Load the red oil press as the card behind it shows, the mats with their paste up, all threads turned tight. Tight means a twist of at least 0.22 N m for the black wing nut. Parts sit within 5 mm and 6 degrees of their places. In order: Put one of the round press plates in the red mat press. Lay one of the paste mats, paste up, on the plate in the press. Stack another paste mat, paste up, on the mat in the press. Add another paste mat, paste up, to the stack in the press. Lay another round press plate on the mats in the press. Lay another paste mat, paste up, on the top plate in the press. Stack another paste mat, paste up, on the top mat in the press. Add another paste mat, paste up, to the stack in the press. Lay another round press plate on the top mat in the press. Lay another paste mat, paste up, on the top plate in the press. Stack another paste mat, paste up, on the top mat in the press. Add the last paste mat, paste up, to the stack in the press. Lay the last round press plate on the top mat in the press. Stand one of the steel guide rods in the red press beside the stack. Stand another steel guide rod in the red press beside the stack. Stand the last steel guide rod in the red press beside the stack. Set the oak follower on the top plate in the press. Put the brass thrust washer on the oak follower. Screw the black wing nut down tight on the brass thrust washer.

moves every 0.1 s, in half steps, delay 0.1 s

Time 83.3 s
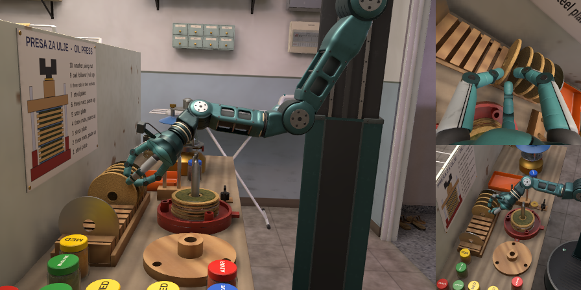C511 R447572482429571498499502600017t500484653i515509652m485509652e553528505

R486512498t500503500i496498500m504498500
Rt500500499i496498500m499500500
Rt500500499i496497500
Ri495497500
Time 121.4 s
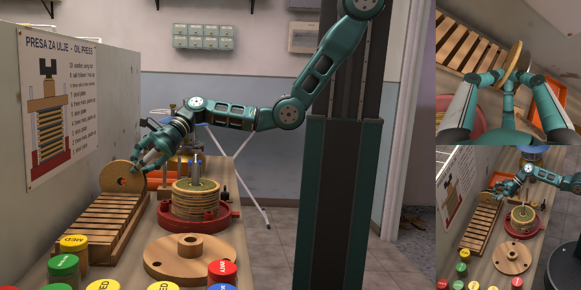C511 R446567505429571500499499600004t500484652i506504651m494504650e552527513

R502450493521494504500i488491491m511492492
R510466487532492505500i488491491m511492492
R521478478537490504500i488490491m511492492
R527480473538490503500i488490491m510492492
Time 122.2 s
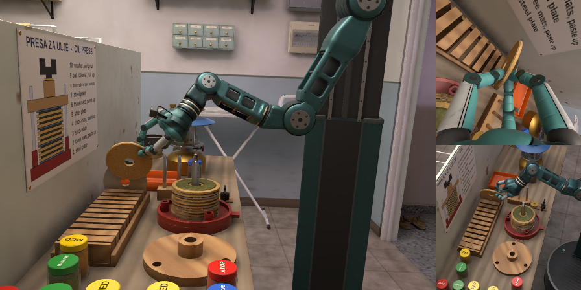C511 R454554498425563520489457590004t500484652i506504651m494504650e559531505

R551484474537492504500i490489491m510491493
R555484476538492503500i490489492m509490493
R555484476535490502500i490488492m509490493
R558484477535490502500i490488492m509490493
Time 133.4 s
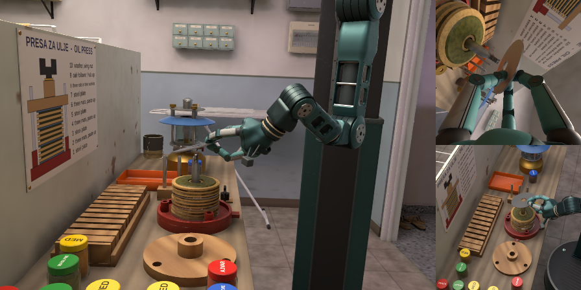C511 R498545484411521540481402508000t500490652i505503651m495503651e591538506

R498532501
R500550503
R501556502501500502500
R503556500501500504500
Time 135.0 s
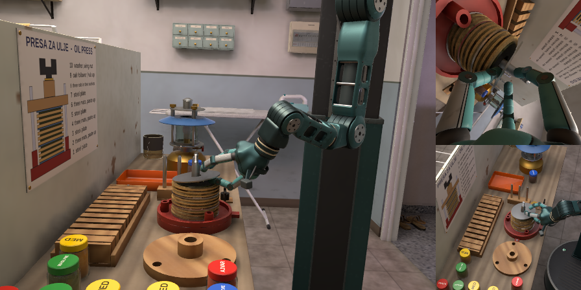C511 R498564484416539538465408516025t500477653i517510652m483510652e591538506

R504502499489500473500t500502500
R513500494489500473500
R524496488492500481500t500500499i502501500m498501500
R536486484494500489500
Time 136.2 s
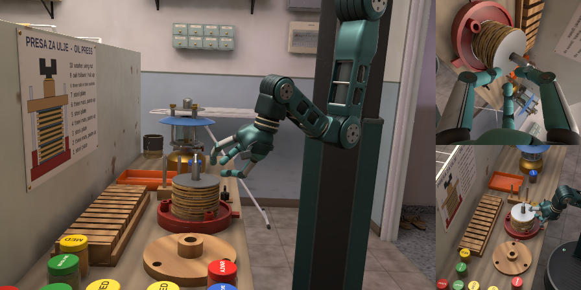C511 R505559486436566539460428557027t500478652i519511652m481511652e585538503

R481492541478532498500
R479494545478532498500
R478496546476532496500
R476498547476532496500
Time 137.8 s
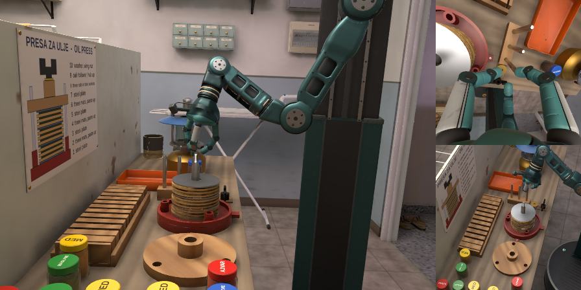C511 R486558525487597518527486595027t500478652i519511652m481511652e555529517

R489508524476526486500
R493510513477524488500
R499510506483518491500
R500506500492510496500
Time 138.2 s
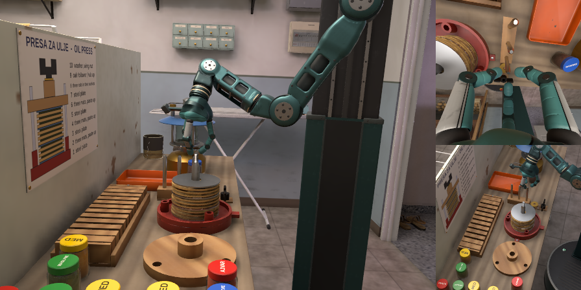C511 R485560528499600502543499590027t500478652i519511652m481511652e551526522

hold
R502500499500500500500
hold
R500508500
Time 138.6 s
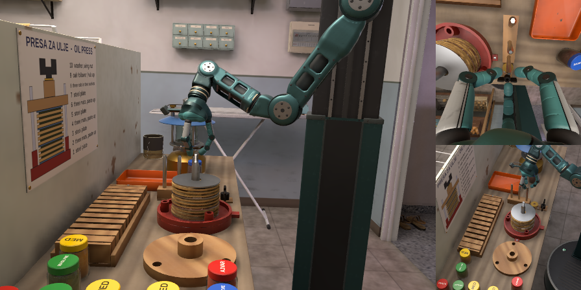C511 R485560528500600500545500589027t500478652i519511652m481511652e551526523

R500526500
R501540502t500504500i497498500m503498500
R501546502i496498500m504498500
R500538500500500500500t500504500
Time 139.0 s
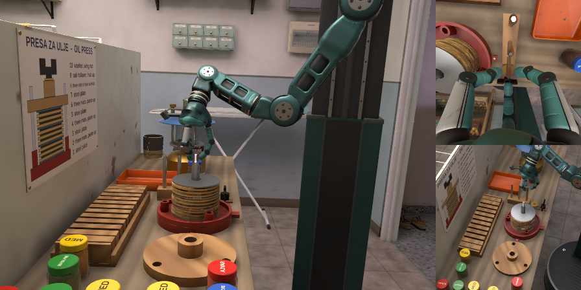C511 R485566528500600500545500589025t500480652i518510652m482510652e553527522

R500522500t500504500i496498500m504498500
Rt500504500i496498500m504498500
Rt500504500i496498500m504498500
Rt500504500i496498500m504498500
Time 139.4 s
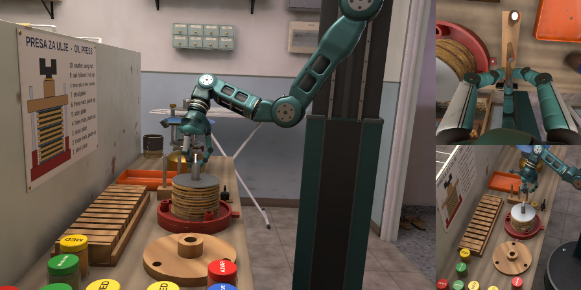C511 R485570529500600500545500589015t500485652i514508652m486508652e553527522

Rt500504500i496498500m504498500
Rt500504500i496497500m504498500
Rt500503498i495497497m505497497
Rt500515491i480488486m520488486
R500496500t500526482i468481471m532481471
R500482500t500530478i464479465m536479465
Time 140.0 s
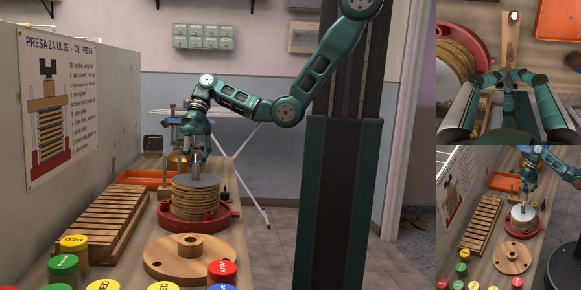C511 R485570529500600500545500589006t500489652i510506652m490506652e554527522

R500468500
R500456500i465480467m535480467
R494452492t500528480
R482452474
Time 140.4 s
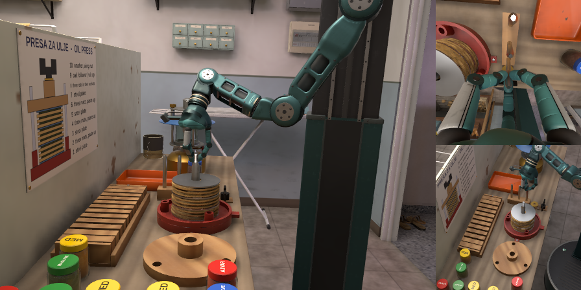C511 R485564529500600500545500589005t500490651i509505651m490505651e552526522

R466460451
R452472428
R446482413501500502500
R448488406
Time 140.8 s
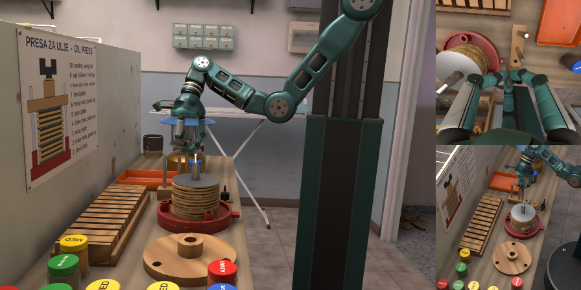C511 R476556515500600500545500589005t500490651i509505651m491505651e544522518

R454492404
R465498402
R479504409
R492508427497500500500
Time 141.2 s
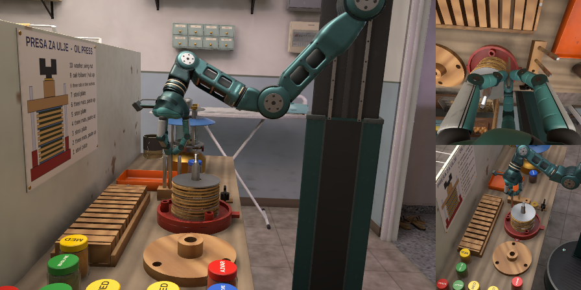C511 R469556497500600501545499589005t500490651i509505651m491505651e539519509

R502508452
R504504479
R502500493
hold
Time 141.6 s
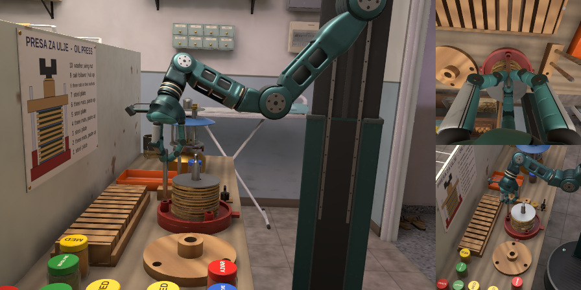C511 R469557489500600500545500589005t500490651i509505651m491505651e539519506

hold
R501510502
R501520502
R501526502
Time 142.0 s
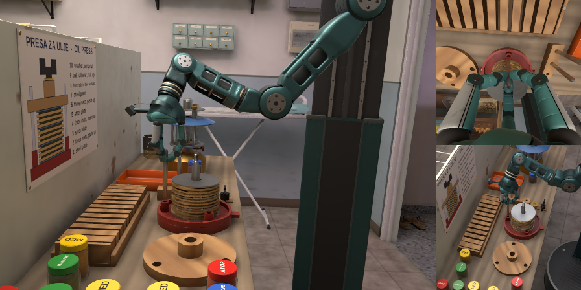C511 R469558489500600500545500589005t500490651i509505651m491505651e540520506

R500526503
R501530502
R500532500t500522486i472484477m528484477
Rt500508496i489494494m511494494
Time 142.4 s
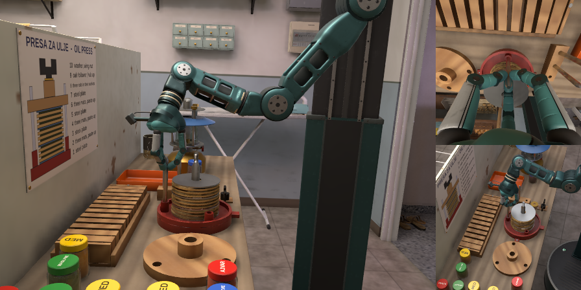C511 R469564489500600500545500589005t500490651i509505651m490505651e541521506

Rt500499500i501500500m499500500
Rt500499500
Rt500499500i501501500m499501500
Rt500498499i501501499m499501499
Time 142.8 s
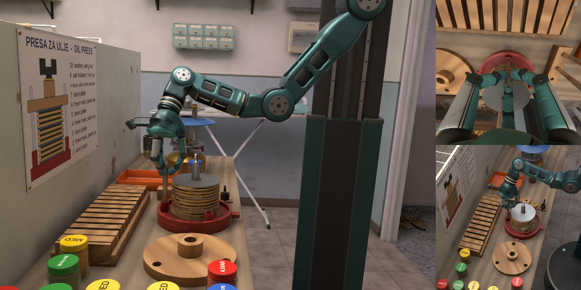C511 R469566489500600500545500589010t500487652i511507652m488507652e541521506

Rt500494499i505503499m495503499
Rt500492500i507504500m493504500
R500484500t500494501i506503501m494503501
R500462500
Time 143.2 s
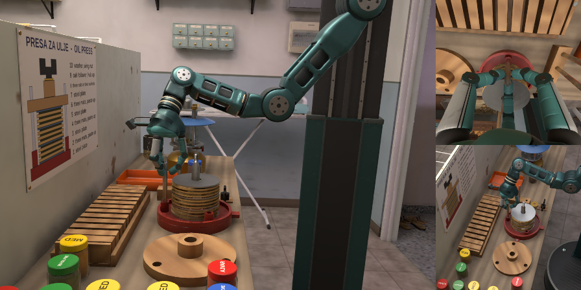C511 R469566489500600500545500589021t500481651i516509651m484509651e541521506

R501450514t500498501i502501501m498501501
R503452536499498498500
R506466565
R507484589
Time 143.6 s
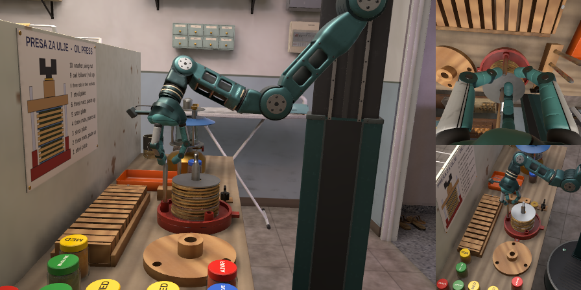C511 R469556496500600499544501590027t500478652i519511653m481511652e539519509

R512500601502500499500
R514506604
R516512600
R515514596
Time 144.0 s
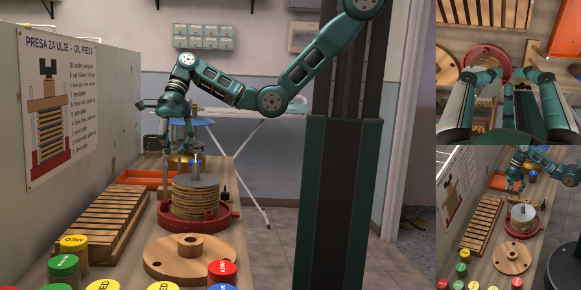C511 R471556514500600500544500590027t500478652i519511653m481511653e541519519

R512518575
R508522552
R504518525
hold
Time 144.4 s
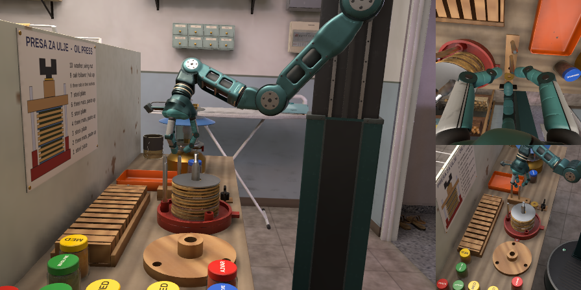C511 R474560528501600499544500590027t500478652i519511653m481511653e542519524

R500502500
hold
hold
R500512500
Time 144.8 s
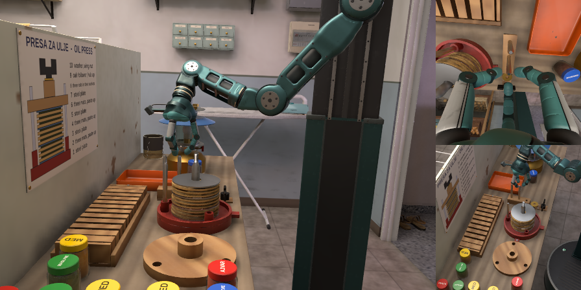C511 R474561528501600500544500590027t500478652i519511653m481511653e542519524

R500530500501502502500t500501500i499499500m501499500
R503544500t500505500i495497500m504497500
R503546500
R500532500t500505500i495497500m505497500
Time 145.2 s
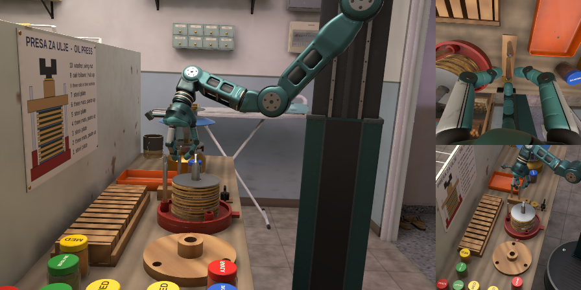C511 R474567529500600500545500589022t500481652i517510653m483510653e544521524

R500514500t500505500i495497500m505497500
Rt500504500i495497500m505497500
Rt500505500i495497500m505497500
Rt500505500i495497499m505497499
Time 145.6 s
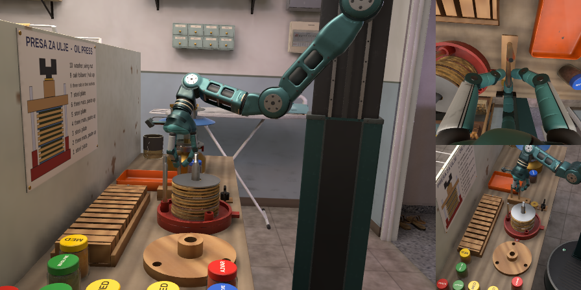C511 R474570529500600500545500589011t500486652i511507653m488507653e544521523

Rt500502499i496498498m504498498
Rt500514491i480489486m520489486
Rt500525483i467481472m532481472
Rt500531478i462478463m537478464
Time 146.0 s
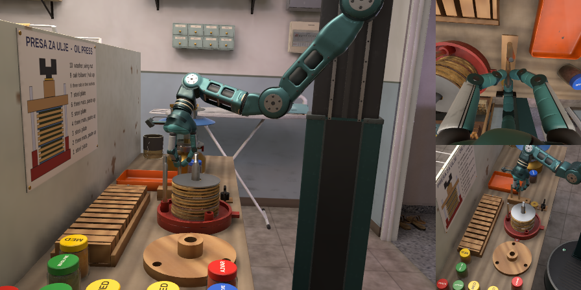C511 R474570529500600500545500589006t500488652i509505652m490506652e544521523

R500490500t500530479i463479464
R500476500i464479465m536479466
R500462500t500529479
R500452500
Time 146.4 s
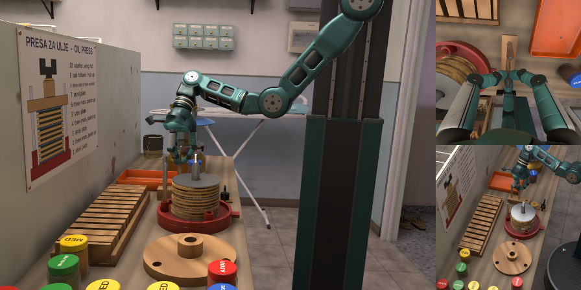C511 R474566529500600500545500589005t500489651i509505652m491505652e544521524

R514452489500502500500
R531454475503502500500
R556466458504502499500
R575478443
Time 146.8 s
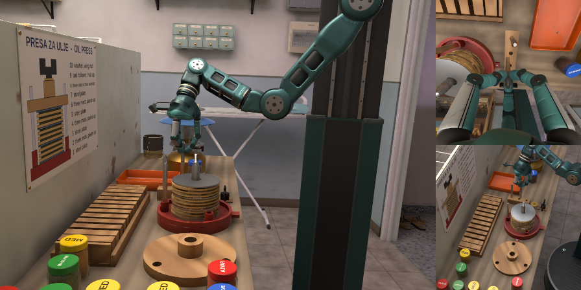C511 R480557524499600502546498589005t500489651i509505652m491505652e547524521

R586490434500502497500
R585492430499502496500
R579496429499500496500
R576500426499498496500
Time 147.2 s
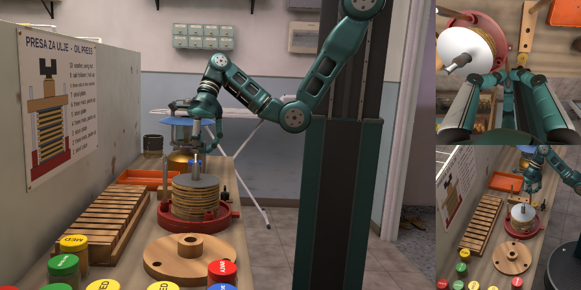C511 R497555510501600503547497588005t500489651i509505652m491505652e560531514

R567504418499498496500
R557506411496498495500
R535506403
R513506398
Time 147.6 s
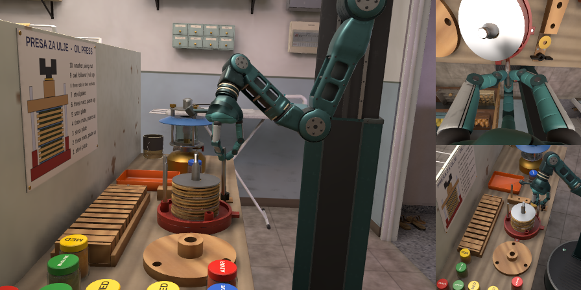C511 R509557492503600501546497589005t500489651i509505652m491505652e570535507

R485504402497500503500
R463502409
R451498432498500504500
R452498456499500506500
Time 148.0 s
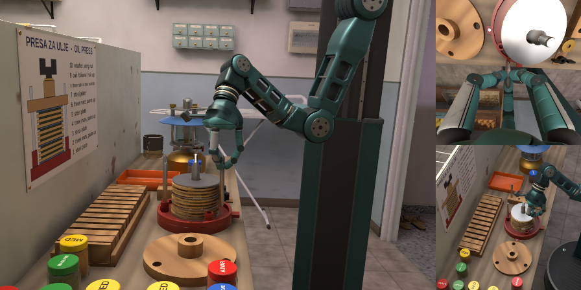C511 R503557474502600501546498589005t500489651i509505652m491505652e565533501

R467498481
hold
hold
hold
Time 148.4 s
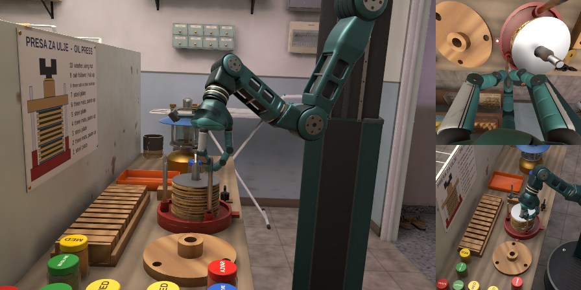C511 R499557471500600500546499589005t500489651i509505652m491505652e562532500

R498510501
R498520501
R500528503
R501528502
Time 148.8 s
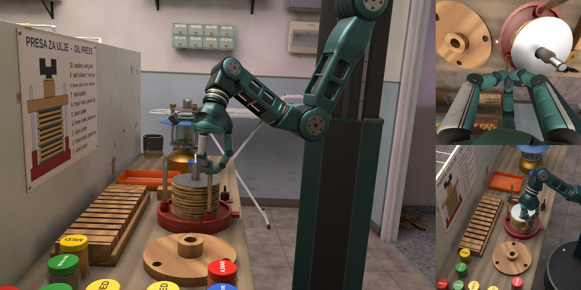C511 R498561471500600500546500589005t500489651i509505652m491505652e564533500

R501532502
R500534500t500523486i471483476m529483477
R500524500t500508496i489493494m511494494
R500508500t500499500i501500500m499500500
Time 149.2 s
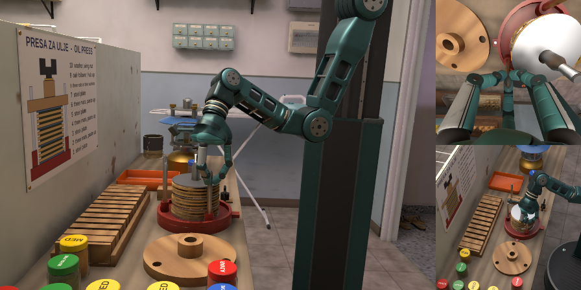C511 R498567471500600500546500589005t500488651i509505652m490506652e566533501

Rt500499500
Rt500499500i501501500m499501500
Rt500498499i501501499m499501499
R500500500t500494500i506503500m495503500
Rt500491500i509505500m492504500
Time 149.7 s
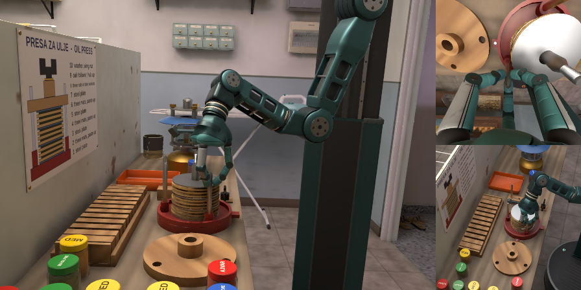C511 R498567471500600500546500589011t500485651i511507652m488507652e566534501

R500484500t500493501i507504500
R500462500t500499501i503501500m498501500
R497438505t500500501i502501500m498501500
R488424514500502500500
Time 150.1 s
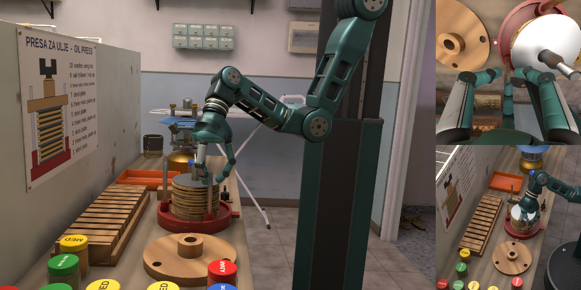C511 R498560472500600500546500589025t500479652i518511652m482510652e563533501

R473424534500506500500t500499500
R457436555500508500500
R446454574500508500500
R439472584501508502500
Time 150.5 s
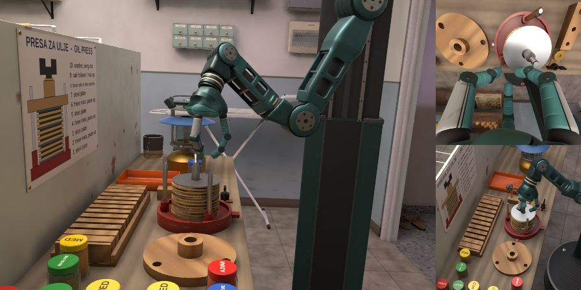C511 R492547480499600500549500587028t500478653i519511652m481511652e553528503

R440490589503506500500
R443502589503506500500
R446512589501508502500
R446518589501508502500
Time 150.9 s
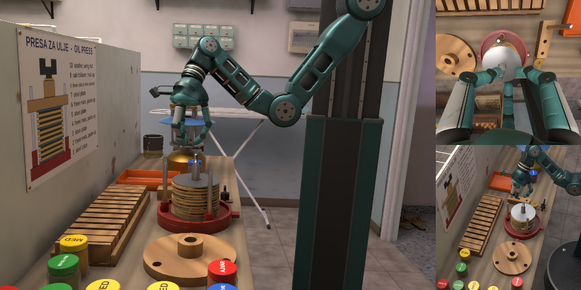C511 R480546498499600501553499585028t500478653i519511652m481511652e545523511

R444522591501508502500
R447526591501508502500
R452532587500508503500
R454538583498508501500
